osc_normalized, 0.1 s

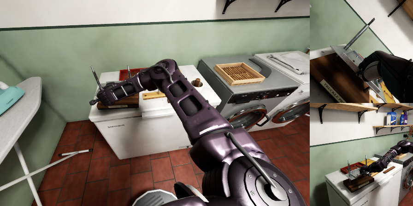R 674 -85 125, 39 -16 -91, 87 -25 42, 0, tips 13 34 104, 18 48 105, 3 46 105, -11 46 102, -23 42 91. Base. Head -30 46. Camera 122 -42 570, 59 -35 -73, -50 -86 0

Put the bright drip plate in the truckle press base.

[0.005, -0.002, -0.077, 0.000, 0.000, 0.000, 1.00, 0.000, 0.000, 0.000, 0.000, 0.000, 0.000, 0.000, 0.000, 0.000, 0.000, 0.000, 0.000, 0.000, 0.000, 0.000, 0.000, 0.000, 0.000, 0.000, 0.000]
